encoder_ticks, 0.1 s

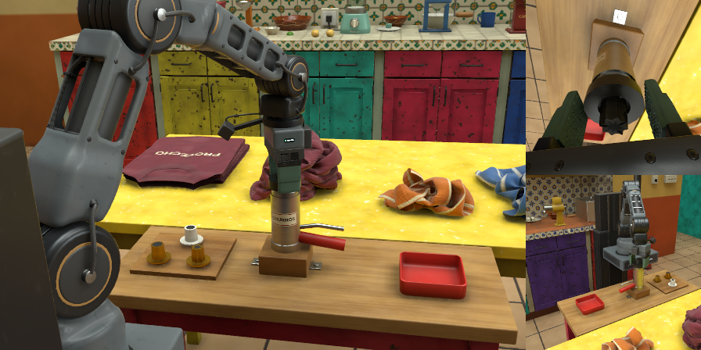R joints 26 23 96 0 61 -138, 481 -205 179, 0 0 -100, 93 38 0, 64. Torso joints 460. Base. Camera -501 -380 564, 91 20 -35, 20 -98 -3
2343,2309,3141,2047,2740,478,64,460,0,0,2048

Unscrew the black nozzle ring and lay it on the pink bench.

2343,2309,3141,2047,2740,478,73,460,0,0,2048
